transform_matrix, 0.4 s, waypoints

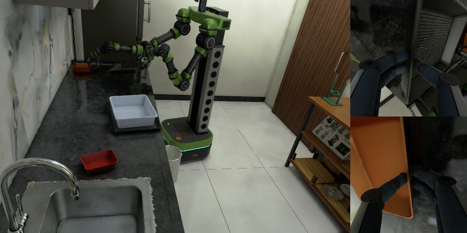R 900 -174 895, 34 -8 -94, -91 22 -35, 0, tips 0 -9 147, 12 9 148, -12 9 148. L 590 186 1026, 38 -33 -86, 66 -56 50, 0, tips 0 8 144, 12 -8 145, -12 -8 145. Base. Camera 1167 1980 1709, -40 -77 -50, -91 40 11
right matrix: -0.237 -0.912 0.336 0.900 -0.971 0.223 -0.081 -0.174 -0.001 -0.346 -0.938 0.895; gripper: 0.000; thumb: 0.000 -0.009 0.147; index: 0.012 0.009 0.148; middle: -0.012 0.009 0.148
left matrix: 0.651 0.656 0.381 0.590 0.759 -0.562 -0.328 0.186 -0.001 0.503 -0.864 1.026; gripper: 0.000; thumb: 0.000 0.008 0.144; index: 0.012 -0.008 0.145; middle: -0.012 -0.008 0.145
base: 0.000 0.000 0.000

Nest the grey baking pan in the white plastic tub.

right matrix: -0.237 -0.912 0.336 0.900 -0.971 0.223 -0.081 -0.175 -0.001 -0.345 -0.938 0.902; thumb: 0.000 0.017 0.130; index: 0.012 -0.013 0.136; middle: -0.012 -0.012 0.136
left matrix: 0.651 0.653 0.386 0.590 0.759 -0.560 -0.332 0.186 -0.001 0.509 -0.861 1.027; thumb: 0.000 -0.014 0.130; index: 0.012 0.009 0.137; middle: -0.012 0.007 0.138
